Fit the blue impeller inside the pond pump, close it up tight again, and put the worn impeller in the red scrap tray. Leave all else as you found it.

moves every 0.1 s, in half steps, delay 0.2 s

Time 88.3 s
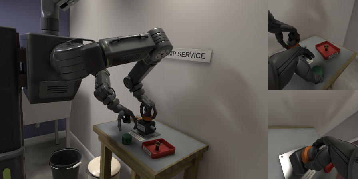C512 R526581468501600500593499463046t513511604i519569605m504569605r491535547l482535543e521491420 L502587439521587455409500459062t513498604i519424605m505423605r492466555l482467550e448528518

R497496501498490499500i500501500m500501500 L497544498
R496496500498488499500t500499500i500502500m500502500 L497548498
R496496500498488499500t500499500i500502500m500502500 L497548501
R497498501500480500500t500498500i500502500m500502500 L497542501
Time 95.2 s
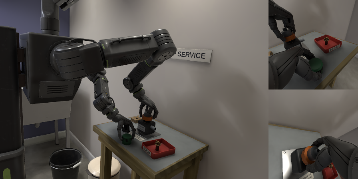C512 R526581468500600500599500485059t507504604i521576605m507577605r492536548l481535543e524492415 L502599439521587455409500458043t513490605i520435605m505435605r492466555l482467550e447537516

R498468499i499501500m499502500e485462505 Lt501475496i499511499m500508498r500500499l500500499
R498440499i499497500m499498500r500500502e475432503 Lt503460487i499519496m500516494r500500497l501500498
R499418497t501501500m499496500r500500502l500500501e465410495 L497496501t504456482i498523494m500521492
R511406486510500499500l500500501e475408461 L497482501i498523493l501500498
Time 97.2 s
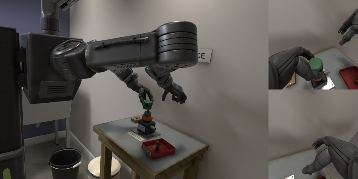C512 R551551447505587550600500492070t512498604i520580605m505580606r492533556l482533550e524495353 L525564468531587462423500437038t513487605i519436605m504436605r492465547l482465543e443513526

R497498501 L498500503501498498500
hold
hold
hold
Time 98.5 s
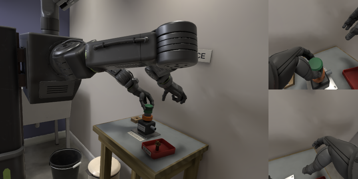C512 R551551447505587550600500492070t512498604i520580605m505580606r492533556l482533550e524495353 L526569469534586462423502436038t513486605i519436605m504436605r492465547l482465543e443519526

L498532499
hold
L499530497
hold
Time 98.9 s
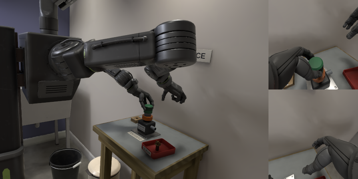C512 R550551447505587550600499492070t512498604i520580605m505580606r492533556l482533550e524495354 L526570469534586462423502436038t517487605i520436605m505437604r491464547l482465543e443520526

hold
L500518496
L500508496e509492494
L500498496
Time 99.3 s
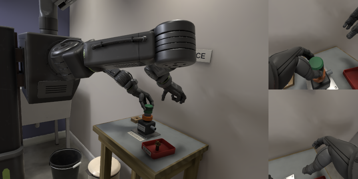C512 R550551447505587550600499492070t512498604i520580605m505580606r492533556l482533550e524495354 L526570469535586462423503436038t518487605i520436605m505437604r491464547l482465543e443520526

L499490494
L498490496
hold
hold
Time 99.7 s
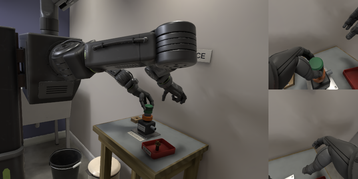C512 R551551447505587550600500491070t512498604i520580605m505580606r492533556l482533550e524495354 L526569469533586462423501436038t516487605i519436605m504437604r491464547l482465543e443518526

hold
L497494498t502475494i500513498m501512497
Lt501500500i500501500m500501500
Lt501501500i500499500m500499500
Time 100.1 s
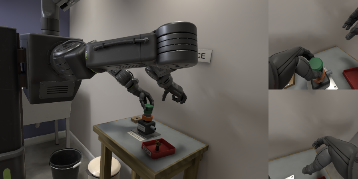C512 R551551447505587550600500491070t512498604i520580605m505580606r492533556l482533550e524495353 L526569469533587462424501435038t514487605i518435605m504437605r491464547l482465543e443517526

Lt501501500i500499500
Lt501501500i500498500m500499500
L497498501500498500500t500502500i500498500m500498500
L497498501t499508499i500492500m501492500r500501503l500500501
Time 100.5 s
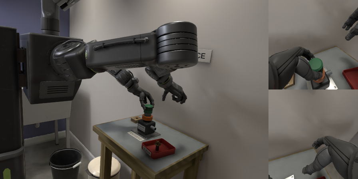C512 R551551447505587550600500492070t512498604i520580605m505580606r492533556l482533550e524495353 L526569469533586462424501436043t515489605i518433606m503434605r491464547l482465543e443517526

L497496501t498510499i501487499m501485499l501502503
L497484501500502500500t498507500i501491500m501490500r500502506l501502504
L496466502t499502500i501498500m501497500r500500503l500501502
L491442506i501503500m501503500r500500503l500500501
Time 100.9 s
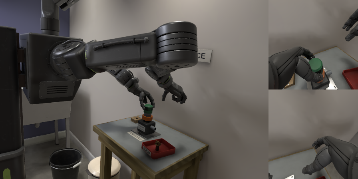C512 R551551447505587550600500492070t512498604i520580605m505580606r492533556l482533550e524495353 L526568469533586462424501435062t514497604i519422605m504423605r491465550l482467545e444517526

Re501498503 L482424515l500500501e482452517
L464418532r500500502e462446531
Re502500504 L444422553l501500501e436448543
L427434570499500502500r500500501l501500501e414458555
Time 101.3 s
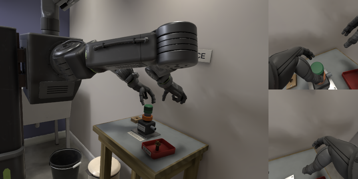C512 R551551447504587550600500492070t512498604i520580605m505580606r492533556l482533550e524495353 L525559470533586462423501436061t513498604i520424605m505424605r491465553l482467547e441510528

L417448578l500500501e399470558
L417460578r500501501l500500502e395478553
L424470571e401486543
L438478558e418488530
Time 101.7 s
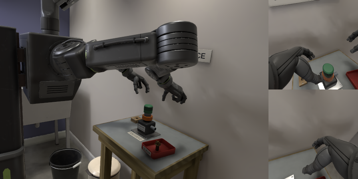C512 R551551447504587550600500492070t512498604i520580605m505580606r492533556l482533550e524495353 L514548481533586462424501436061t513498604i520424605m505424605r491465554l482467549e425504538

L453486542
L471492524
hold
hold
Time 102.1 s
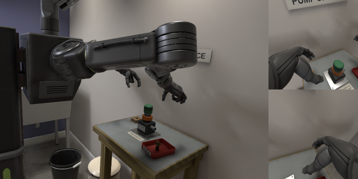C512 R551551447505587550600500492070t512498604i520580605m505580606r492533556l482533550e524495353 L504545490533586462423500436061t513498604i520424605m505424605r491466555l482467550e414503542

hold
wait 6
L497498501500502500500
hold
hold
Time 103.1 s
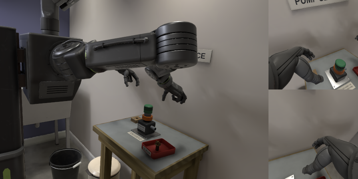C512 R551551447505587550600500492070t512498604i520580605m505580606r492533556l482533550e524495353 L503545491532587462423500436061t513498604i520424605m505424605r491466555l482467550e413503542

hold
hold
hold
hold
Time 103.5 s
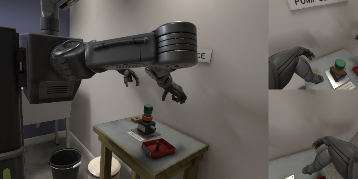C512 R551551447505587550600500492070t512498604i520580605m505580606r492533556l482533550e524495353 L503545491532587461423500436061t513498604i520424605m505424605r491466555l482467550e413503542

hold
hold
hold
hold
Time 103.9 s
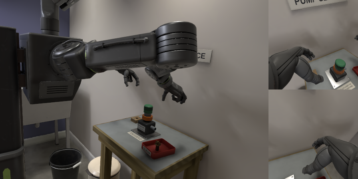C512 R551551447505587550600500492070t512498604i520580605m505580606r492533556l482533550e524495353 L503545491532587461423500436061t513498604i520424605m505424605r491466555l482467550e413503542

done
